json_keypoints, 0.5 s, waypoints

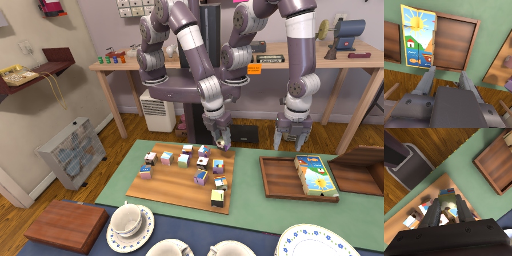R 324 157 875, -6 18 -98, 50 85 13, 38. L 339 383 877, 3 -1 -100, 3 -100 1, 60. Base. Camera 894 202 1357, -78 -22 -59, -20 98 -9
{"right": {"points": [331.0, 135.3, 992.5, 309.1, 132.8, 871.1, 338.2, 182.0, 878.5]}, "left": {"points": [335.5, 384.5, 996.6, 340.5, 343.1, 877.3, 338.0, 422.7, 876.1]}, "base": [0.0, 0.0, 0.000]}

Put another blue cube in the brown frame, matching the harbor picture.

{"right": {"points": [347.7, 90.4, 995.9, 337.6, 147.7, 890.5, 354.9, 156.4, 895.5]}, "left": {"points": [342.3, 324.5, 1032.4, 353.7, 247.8, 934.3, 356.6, 313.6, 908.6]}, "base": [0.0, -0.1, 0.000]}
